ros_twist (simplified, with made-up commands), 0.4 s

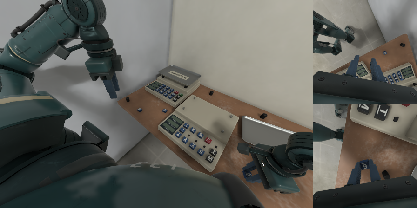R 352 -179 62, 1 0 -100, 94 35 1, 22. L 259 319 279, -1 -1 -100, 80 60 -2, 32. Base. Camera 98 45 495, 60 39 -70, 55 -84 0

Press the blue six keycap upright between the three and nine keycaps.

right_twist: {linear: {x: -0.005, y: 0.251, z: 0.053}, angular: {x: -0.01, y: 0.01, z: 1.34}}
right_gripper: {position: 0.010}
left_twist: {linear: {x: 0.000, y: 0.000, z: 0.000}, angular: {x: 0.00, y: 0.00, z: 0.00}}
left_gripper: {position: 0.032}
cmd_vel: {linear: {x: 0.000, y: 0.000}, angular: {z: 0.000}}
